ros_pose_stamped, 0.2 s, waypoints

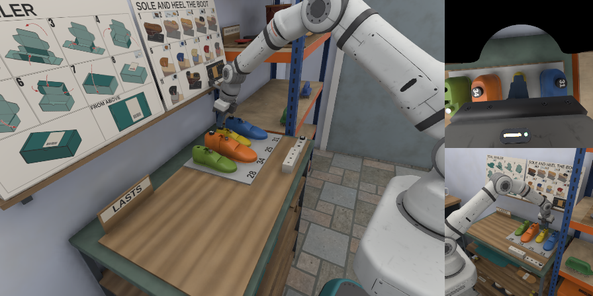R 776 -59 94, 34 8 -94, 24 -97 0, 0. Base. Camera 145 565 501, 61 -61 -51, -73 -68 -7
pose: {position: {x: 0.7759, y: -0.0589, z: 0.0941}, orientation: {x: -0.976, y: -0.121, z: -0.178, w: 0.020}}
gripper: {position: 0.0000}
base: {forward: 0.0000, left: 0.0000, turn_left: 0.000}

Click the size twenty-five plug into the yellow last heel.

pose: {position: {x: 0.7753, y: -0.0591, z: 0.1028}, orientation: {x: -0.977, y: -0.121, z: -0.172, w: 0.020}}
gripper: {position: 0.0005}
base: {forward: 0.0002, left: 0.0000, turn_left: 0.000}
